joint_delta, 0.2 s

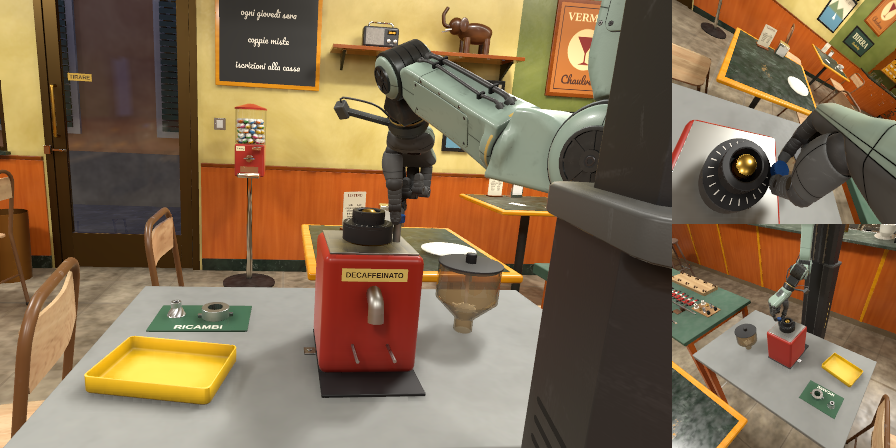R joints -36 -2 116 -27 -88 44, 484 195 274, 0 0 -100, 97 -23 0, 8, tips 19 37 148, 21 75 150, 8 52 85, -13 48 75. Torso joints 835. Camera -325 216 418, 97 11 -21, 12 -99 5

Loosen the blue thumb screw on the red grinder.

R554473527610577316492t501512497i502488496m500500497r500500497
